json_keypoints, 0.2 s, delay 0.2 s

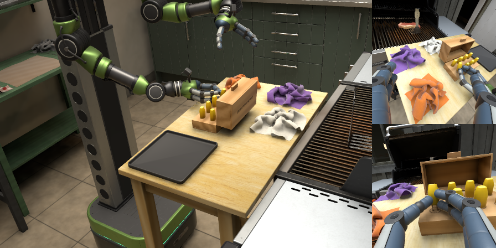R 556 -43 60, 100 0 0, 0 -100 -2, 4, tips 0 -10 144, 12 9 145, -12 13 146. L 546 141 177, 67 -55 -50, -58 -81 12, 126, tips 0 75 145, 12 -74 147, -12 -74 147. Base. Camera 1203 -1117 687, -52 69 -51, 83 54 -11
{"right": {"points": [435.9, -43.5, 60.3, 555.9, -31.3, 60.1, 555.9, -55.4, 59.6], "thumb": [0.0, -10.5, 144.0], "index": [11.5, 9.0, 145.2], "middle": [-11.5, 12.6, 145.7]}, "left": {"points": [466.2, 207.8, 237.3, 503.7, 82.6, 185.7, 588.5, 200.4, 168.5], "thumb": [0.0, 75.2, 145.4], "index": [11.5, -74.1, 146.5], "middle": [-11.5, -74.1, 146.5]}, "base": [0.0, 0.0, 0.000]}

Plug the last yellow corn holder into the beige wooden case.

{"right": {"points": [437.8, -43.1, 59.5, 557.8, -32.7, 59.2, 557.8, -53.2, 58.8], "thumb": [0.0, -7.4, 143.0], "index": [11.5, 8.0, 145.2], "middle": [-11.5, 9.3, 145.1]}, "left": {"points": [466.6, 207.5, 237.3, 504.1, 82.4, 185.6, 588.8, 200.2, 168.3]}, "base": [-0.1, 0.0, 0.000]}
